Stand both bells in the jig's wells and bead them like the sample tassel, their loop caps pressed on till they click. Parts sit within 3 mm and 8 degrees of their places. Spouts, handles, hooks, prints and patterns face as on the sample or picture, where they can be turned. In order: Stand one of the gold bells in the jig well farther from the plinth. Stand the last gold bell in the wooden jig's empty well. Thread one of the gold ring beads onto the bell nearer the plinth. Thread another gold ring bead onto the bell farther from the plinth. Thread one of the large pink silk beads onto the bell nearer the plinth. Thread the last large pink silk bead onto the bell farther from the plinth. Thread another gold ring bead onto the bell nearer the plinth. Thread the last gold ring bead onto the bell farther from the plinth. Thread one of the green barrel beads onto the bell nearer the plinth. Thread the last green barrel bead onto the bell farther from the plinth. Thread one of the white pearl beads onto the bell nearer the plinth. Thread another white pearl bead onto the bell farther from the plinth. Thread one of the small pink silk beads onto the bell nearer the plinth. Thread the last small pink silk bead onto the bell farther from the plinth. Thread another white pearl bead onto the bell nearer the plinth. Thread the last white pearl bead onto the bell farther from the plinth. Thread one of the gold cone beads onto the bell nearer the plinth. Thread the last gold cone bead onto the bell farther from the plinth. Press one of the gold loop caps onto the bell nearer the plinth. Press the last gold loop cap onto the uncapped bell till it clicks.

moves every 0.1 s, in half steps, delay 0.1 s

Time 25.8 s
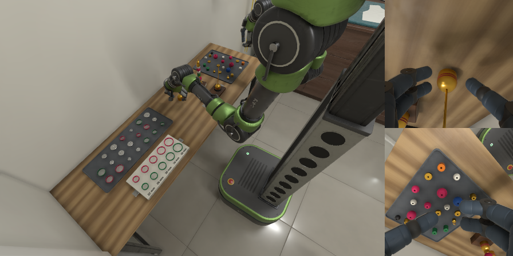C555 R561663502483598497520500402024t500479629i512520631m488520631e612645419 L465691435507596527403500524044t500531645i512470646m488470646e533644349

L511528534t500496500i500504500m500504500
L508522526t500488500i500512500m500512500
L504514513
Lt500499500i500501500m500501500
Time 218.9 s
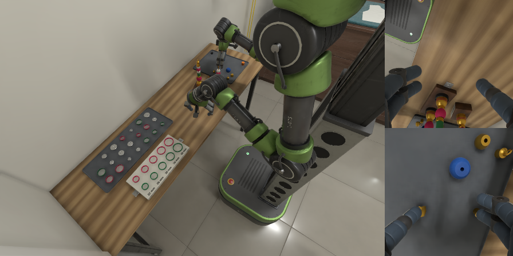C555 R532691503494599485466484407072t500455645i512544647m488544646e593643439 L495673394506596527403500524071t500545645i512457646m488457647e565640313

R509502495
R509502495
R509502493
R509502495
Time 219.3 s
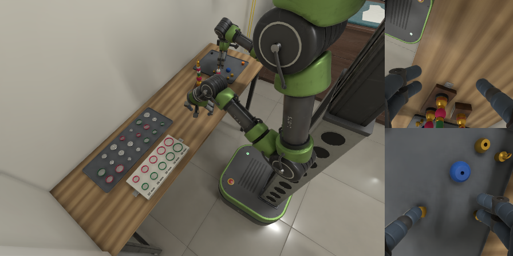C555 R533691502494599484466483407072t500455645i512544647m488544646e594643438 L495673394506596526403500524071t500545645i512457646m488457647e565640313

R509504495
R509502495
R511502496
R511500496
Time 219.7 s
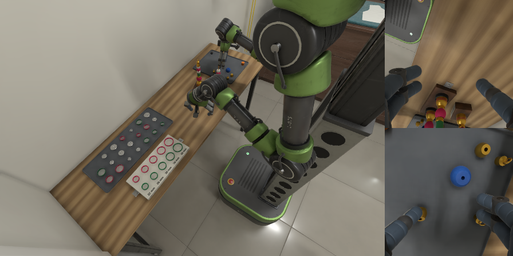C555 R534692502494599484466483407071t500456646i512544647m488544646e595644438 L495673394506596526403500524071t500545645i512457646m488457647e565640313

R511496496t500499500
R511490496t500503495i500496495m500496494
R508482499500498500500t500511484i500488484m500488484
R508478503502496500500t500511485i500488485m500488486
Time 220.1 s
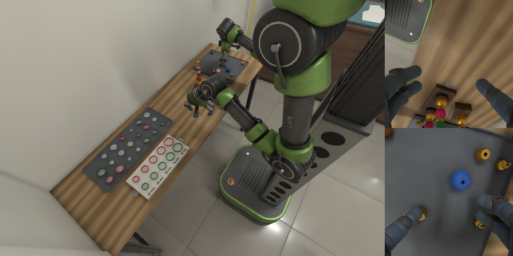C555 R535691501494598484466483407066t500458643i512541644m488541643e596644437 L495673394506596526403500524071t500545645i512457646m488457647e565640313

R505484517509490497500t500510489i500490489m500490490
R503496531515484496500t500500499i500501500m500501500
R503508543519478495500t500502500i500499500m500499499
R502514549521476495500t500503499i500496499m500496499
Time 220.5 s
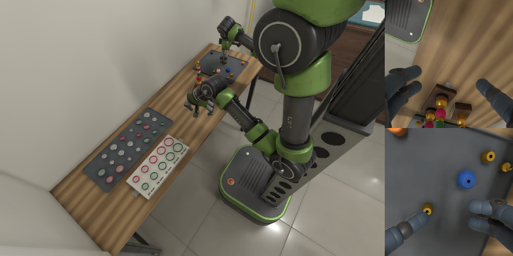C555 R536689504496599488471487405046t500467631i512531633m488531632e596644437 L495673394506596526403500524071t500545645i512457646m488457647e565640313

R503516547521476495500t500503498i500497498m500497498
R502514539519480495500i500498498m500496499
R502508525t500503499i500498499m500499499
Rt500507497i500495498m500496498
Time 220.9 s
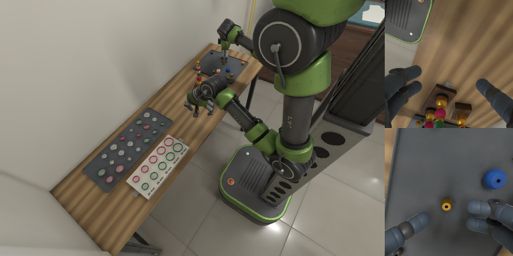C555 R536692512500600497483497402040t500470630i512528631m488527631e596644437 L495673394506596526403500524071t500545645i512457646m488457647e565640313

R501500504t500502499i500499500m500499500
R500500500502498500500t500505498i500496499m500496499
Rt500500501i500500501m500500501
Rt500505499i500496499m500497499
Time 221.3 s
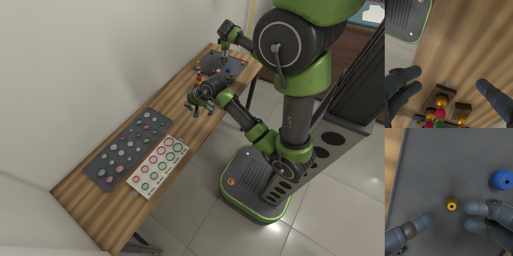C555 R536692513500600500485500401032t500475628i512525630m488524630e596644437 L495673394506596526403500524071t500545645i512457646m488457647e565640313

Rt500498502i500500501m500501501
R502498498
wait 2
R500514498500494500500t500505500i500495500m500495500
R496528497500488500500
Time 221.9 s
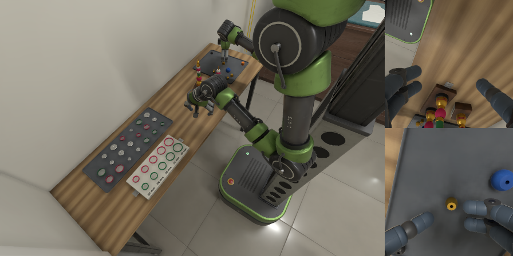C555 R536692513500600500485500401033t500474630i512524631m488525630e596644437 L495673394506596526403500524071t500545645i512457646m488457647e565640313

R496542497500486500500t500502500i500499500m500498500
R496548497500486502500t500502499i500498500m500498500
R498544498t500501500i500499500m500500501
R498536498t500503499m500498499
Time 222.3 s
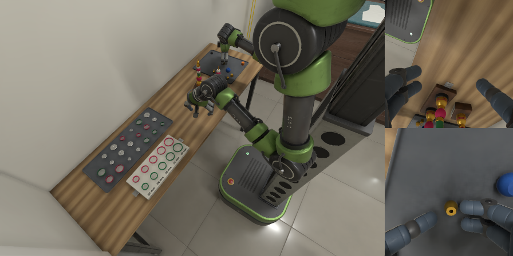C555 R536698513500600500491500400026t500478629i512521631m488521630e597644436 L495673394506596526403500524071t500545645i512457646m488457647e565640313

Rm500499499
Rt500500501m500499500
Rt500499501
Rt500503501i500496500m500497501
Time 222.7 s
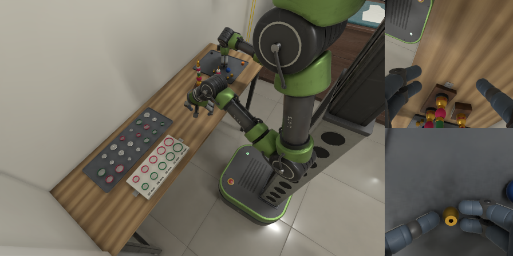C555 R536702512500600500493500400022t500481629i512520630m488520630e597644436 L495673394506596527403499524071t500545645i512457646m488457647e565640313

Rt500504501i500495500m500495500
R502502498500500500500i500495500m500495500
R502504498t500504501i500495500m500495500
Rt500504500i500495500m500495500
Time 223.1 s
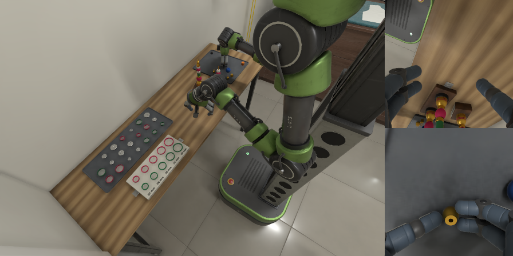C555 R535702513500600500493500400014t500484629i512515631m488515631e597644436 L495673394506596526403500524071t500545645i512457646m488457647e565640313

Rt500499500i500498500m500498500
Rt500501499i500499499m500499499
Ri500500499
hold
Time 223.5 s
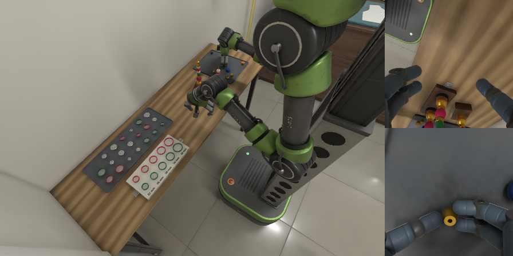C555 R535702513500600500493500400012t500484629i512513631m488514631e597644436 L495673394506596527403500524071t500545645i512457646m488457647e565640313

hold
R503496496
R503488496
R502480498
R500474500
R502478498
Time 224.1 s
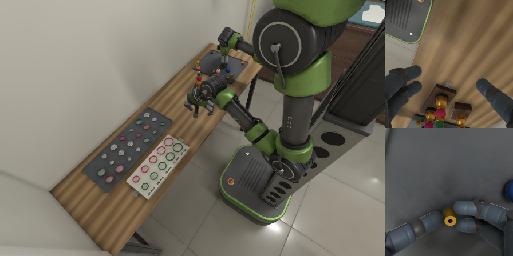C555 R536701512500600500493500400012t500484629i512514630m488514631e597644436 L495673394506596526403500524071t500545645i512457646m488457647e565640313

hold
R500492498
hold
R500498500
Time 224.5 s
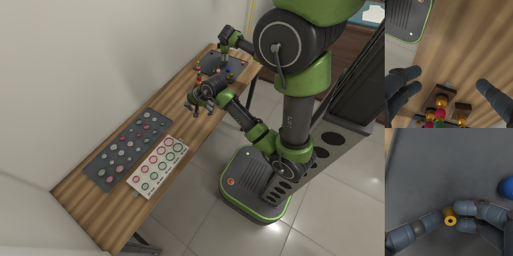C555 R536698512500600500493500400012t500484629i512514630m488514631e597644436 L495673394506596526403499524071t500545645i512457646m488457647e565640313

hold
R500496498
R498482489500498500500
R493462479500494500500
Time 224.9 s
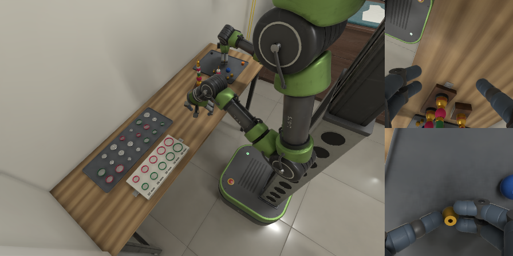C555 R536698512500600500493500400012t500484629i512514630m488514631e597644436 L495673394506596526403500524071t500545645i512457646m488457647e565640313

R487436455500484500500
R478416434500474500500
R473402415500466500500
R469394406500464500500
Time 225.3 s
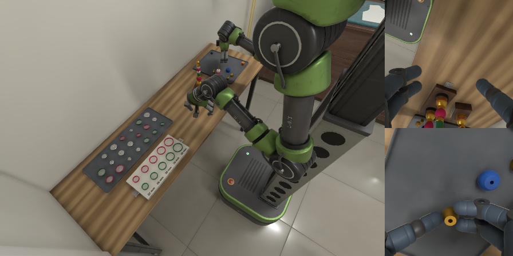C555 R533689506500600500502500400012t500484629i512514630m488514631e598644434 L495673394506596526403500524071t500545645i512457646m488457647e565640313

R469392404500464500500
R467392402500464500500
R468396400498462500500
R466398395498462500500
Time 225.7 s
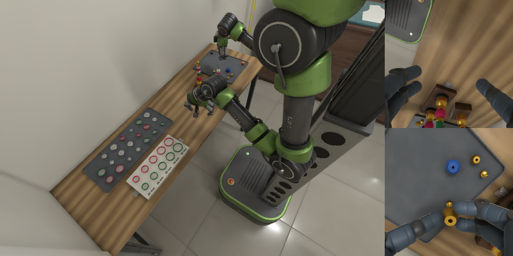C555 R528673492500600501521501402012t500484629i512514630m488514631e600645431 L495673394506596526403500524071t500545645i512457646m488457647e565640313

R463406389498460500500
R462416383500460500500
R459432376500460500500
R456448369498460500500
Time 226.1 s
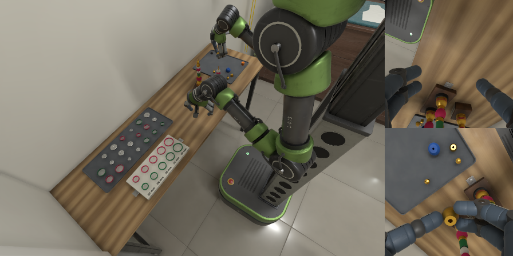C555 R522658475500600501541501409012t500484629i512514630m488514631e599645430 L495673394506596526403500524071t500545645i512457646m488457647e565640313

R455464365498460500500
R453478361498462500500
R453490361498462500500
R455496365498464502500
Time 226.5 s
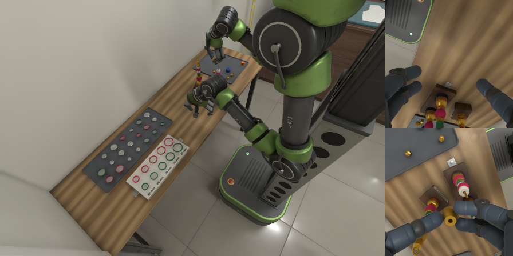C555 R515653455500600501559500419012t500484629i512514630m488514631e596644429 L495673394506596526403500524071t500545645i512457646m488457647e565640313

R462498384498470502500
R472498410498478502500
R483500445
R492500472
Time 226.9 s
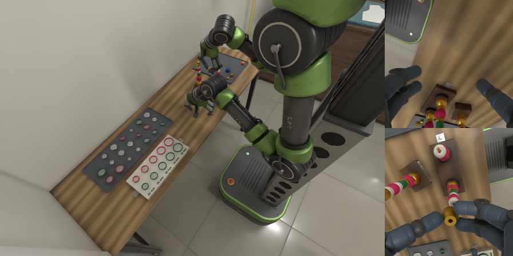C555 R508653438500600500571500429012t500484629i512514630m488514631e593644426 L495673394506596527403500524071t500545645i512457646m488457647e565640313

R498500489500496500500
R501498496500498500500
R502498498
hold
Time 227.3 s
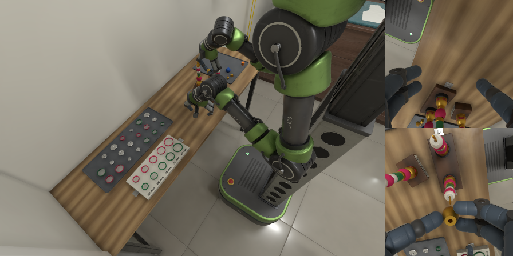C555 R508653435500600500572500431012t500484629i512514630m488514631e592644426 L495673394506596527403500524071t500545645i512457646m488457647e565640313

R502502500
R504514501
R504526501
R504534501
R502534500
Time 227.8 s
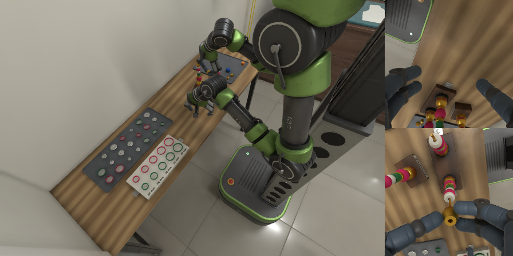C555 R508655435500600500572500431012t500484629i512514630m488514631e593644426 L495673394506596527403500524071t500545645i512457646m488457647e565640313

R502532500
R502532500
R502534498
R502534498t500501500
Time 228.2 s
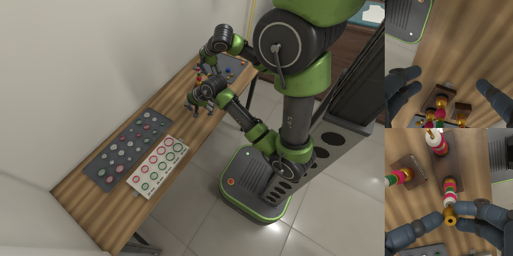C555 R508660436500600500572500431012t500484629i512514630m488514631e596644426 L495673394506596527403500524071t500545645i512457646m488457647e565640313

R502526498t500501500
R502516500t500499500i500501500m500501500
R502508500t500498500i500503500m500503500
Rt500496500i500504500m500504500
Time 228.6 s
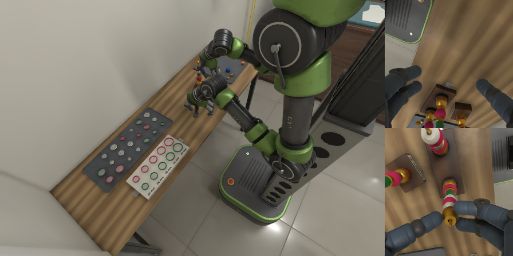C555 R508664435500600500572500431013t500484629i512514630m488515631e598645426 L495673394506596527403500524071t500545645i512457646m488457647e565640313

Rt500496500i500504500m500504500
Ri500503500
Ri500502500
hold
R502496498
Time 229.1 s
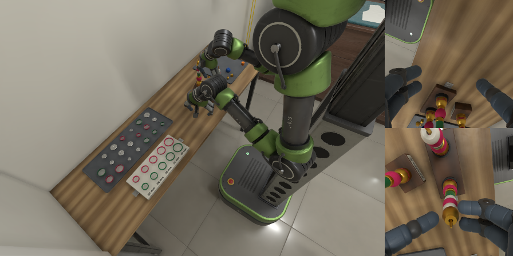C555 R508665436500600500572500431022t500480629i512519631m488519631e598645426 L495673394506596527403500524071t500545645i512457646m488457647e565640313

R504478501
R507458505m500499500
R523436524500508500500t500501500i500499500
R541426549500518500500
R565434577500528500500
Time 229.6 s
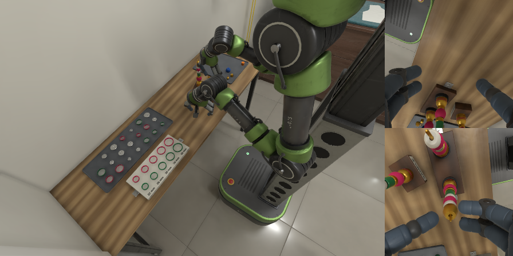C555 R508660436500600500572500430022t500480629i512519631m488519631e597645426 L495673394506596527403500524071t500545645i512457646m488457647e565640313

R580452596500534500500
R588484605500538500500
R590514608500540500500
R585548601500544500500
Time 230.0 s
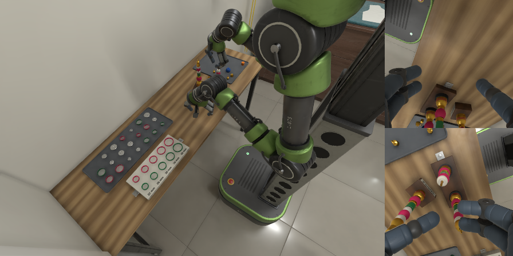C555 R519652449500600500560500420020t500481629i512518630m488518631e600645427 L495673394506596527403500524071t500545645i512457646m488457647e565640313

R578574594500546498500
R570594582502546498500
R563608575502544498500
R558618568502542500500
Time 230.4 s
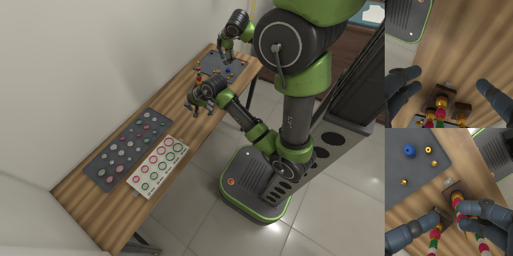C555 R531661464500600499539499408020t500481629i512518630m488518631e610645426 L495673394506596527403500524071t500545645i512457646m488457647e565640313

R554622565502540500500
R553622563502540500500
R551618559502538500500
R545600550502532500500
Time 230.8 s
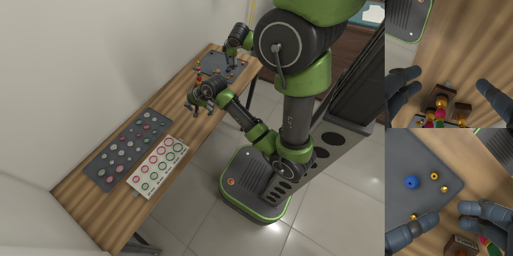C555 R539679475500600499518499402020t500481629i512518630m488518631e618645422 L495673394506596527403500524071t500545645i512457646m488457647e565640313

R534578538500524500500
R521548524
R510524512500508500500
hold
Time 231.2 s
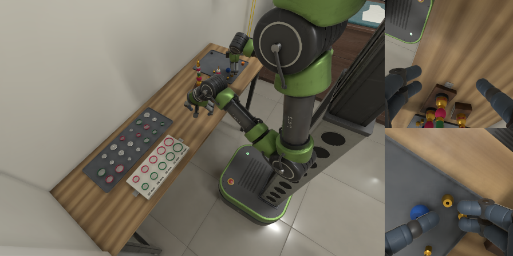C555 R545693481500600499504499400020t500481629i512518630m488518631e619644420 L495673394506596527403499524071t500545645i512457646m488457647e565640313

hold
R502500498
hold
R502502498
R502512498
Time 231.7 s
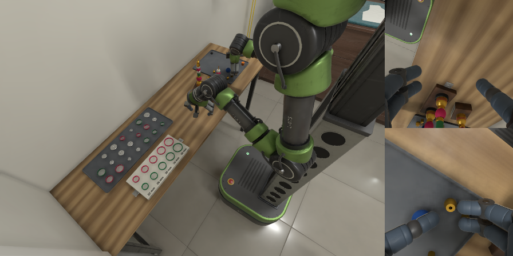C555 R546694482500600499502499400020t500481629i512518630m488518631e619644419 L495673394506596527403500524071t500545645i512457646m488457647e565640313

R500524498502500500500
R500536498
R500540500
R502536500
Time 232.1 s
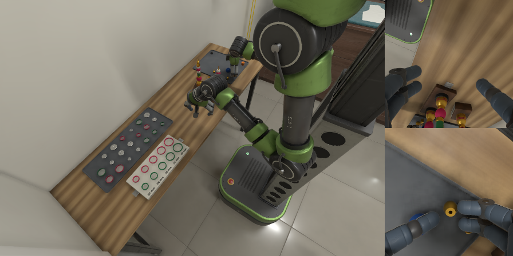C555 R546698482500600500502500400020t500481629i512518630m488518631e619644419 L495673394506596527403500524071t500545645i512457646m488457647e565640313

R502528500
R502518498
hold
hold
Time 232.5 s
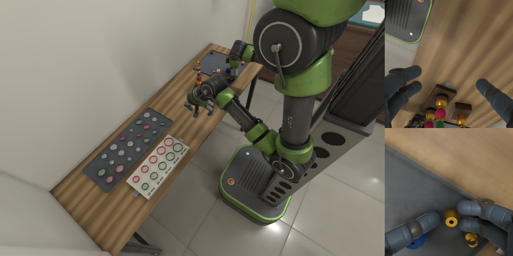C555 R546702482500600500502500400020t500481629i512518630m488518631e619644419 L495673394506596527403499524071t500545645i512457646m488457647e565640313

Rt500503501i500497501m500496500
Rt500504501i500496501m500495500
Ri500496501m500495500
Rt500504501i500495500m500495500
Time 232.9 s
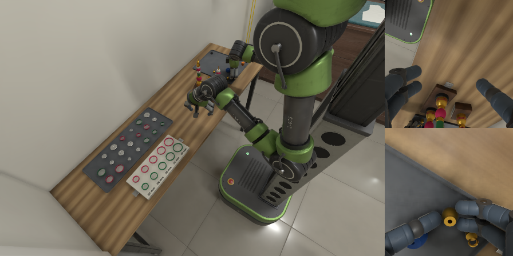C555 R546702482500600501502501400015t500483629i512515631m488515631e619644419 L495673394506596527403499524071t500545645i512457646m488457647e565640313

Rt500500501i500499499m500499499
Rt500501499i500499499m500498499
hold
Rt500503499i500499500
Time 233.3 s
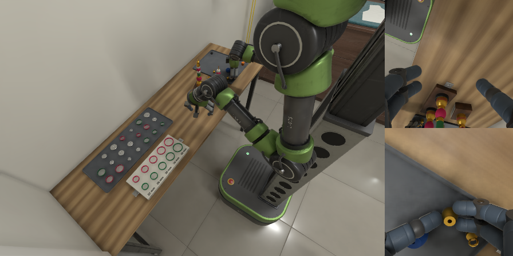C555 R546702482500600501502501400013t500483629i512513630m488514631e619644419 L495673394506596527403499524071t500545645i512457646m488457647e565640313

hold
hold
R502498498
R502492498
R502484498
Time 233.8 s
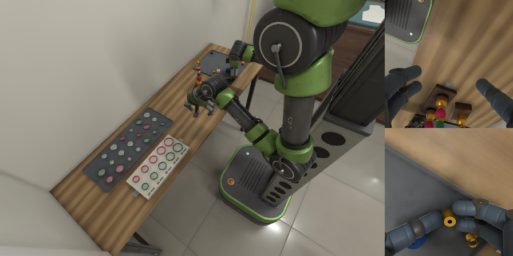C555 R546702482500600501502501400012t500484629i512513630m488514631e619644419 L495673394506596527403499524071t500545645i512457646m488457647e565640313

R500476498
R500470498
R500470498
hold
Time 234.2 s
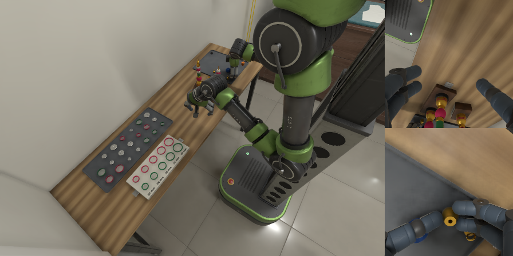C555 R546699482500600500502500400012t500484629i512513631m488514631e619644419 L495673394506596527403500524071t500545645i512457646m488457647e565640313

hold
hold
hold
R502498500
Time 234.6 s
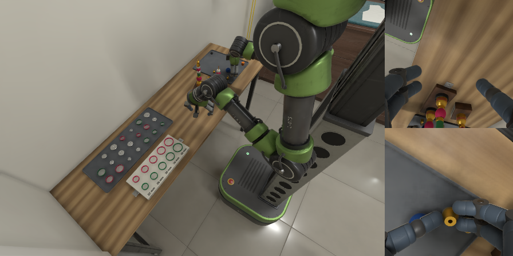C555 R546697482500600500502500400012t500484629i512513631m488514631e619644419 L495673394506596527403500524071t500545645i512457646m488457647e565640313

hold
R500496498t500501500i500499499m500497498
R497482493500498500500
R490466486500494500500
R478438472500482500500
R464418458500472500500
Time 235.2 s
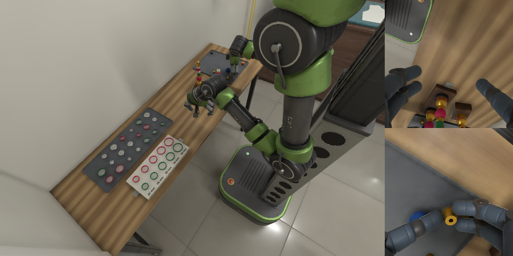C555 R545695481500600500503500400012t500484629i512512630m488514631e619644419 L495673394506596526403500524071t500545645i512457646m488457647e565640313

R454400444500462500500
R449392437500458500500
R448388433500456500500
R448388433498456500500
